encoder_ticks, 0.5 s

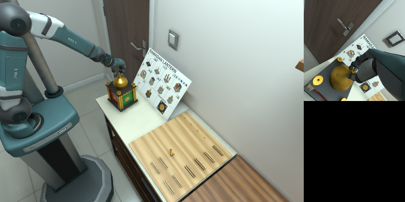R joints -94 19 120 2 -2, 8 528 236, 1 5 -100, -9 99 5, 9, tips 15 32 125, 24 56 126, 7 57 125. Torso joints 738. Base. Camera 763 68 943, -49 48 -73, 68 74 3
977,2263,3410,2068,2030,9,15,32,125,24,56,126,7,57,125,738,0,0,2048

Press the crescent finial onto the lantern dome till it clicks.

990,2224,3395,2124,2017,26,15,26,124,24,67,125,7,68,125,738,0,0,2048
